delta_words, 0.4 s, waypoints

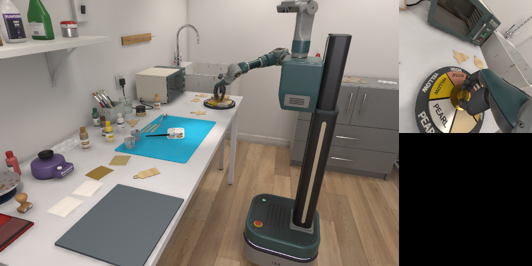R 136 506 1680, -1 100 1, -64 -1 77, 21, tips 15 29 124, 25 63 125, 6 65 124, -9 40 58, -21 39 53. Base. Camera 554, 0 41 91, 100 -1 0

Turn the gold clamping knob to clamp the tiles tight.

R down 8 cw 20 close 15t504535485i496484494m499483492r499501499l500501498 B500500500
